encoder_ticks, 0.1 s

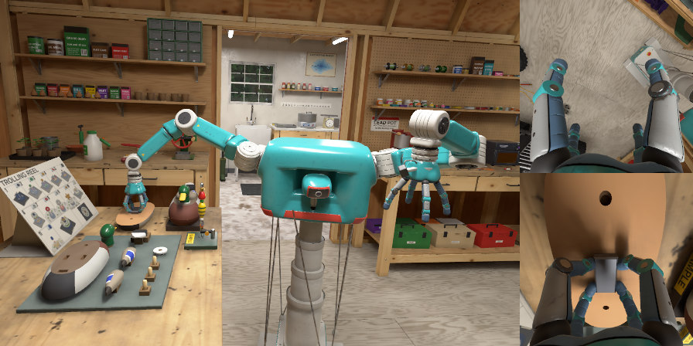R joints 63 128 -126 80 -39 49 55, 51 -771 46, 1 2 -100, 50 87 2, 38, tips 0 -27 121, 25 0 121, 0 25 122, -27 0 122. L joints 99 57 -66 81 -76 106 -42, 509 248 301, 1 0 -100, 0 -100 0, 126, tips 0 73 123, 73 0 123, 0 -73 123, -73 0 123. Torso joints 412. Base. Camera 1383 -35 569, -96 -14 -23, -15 99 4
2766,3503,619,2954,1603,2607,2673,38,0,-27,121,25,0,121,0,25,122,-27,0,122,3177,2700,1293,2967,1185,3258,1568,126,0,73,123,73,0,123,0,-73,123,-73,0,123,412,0,0,2048

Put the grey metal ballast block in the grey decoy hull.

2765,3503,620,2955,1602,2606,2674,23,0,-5,110,-6,3,101,-2,-10,98,8,3,99,3176,2701,1293,2967,1185,3257,1567,126,0,73,123,73,0,123,0,-73,123,-73,0,123,412,0,0,2048
